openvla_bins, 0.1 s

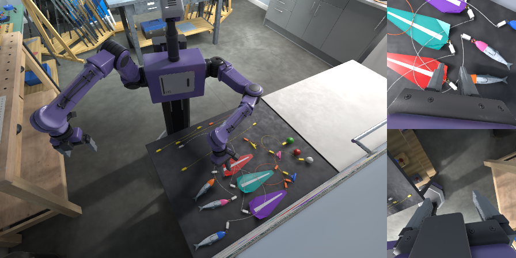R -466 90 748, -1 59 81, -97 18 -14, 94. L 159 209 904, 27 81 52, -78 50 -37, 34. Base. Camera 934, 1 -59 -81

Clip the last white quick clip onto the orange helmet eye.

128 128 128 128 128 128 255 113 116 137 129 146 154 92 128 128 128
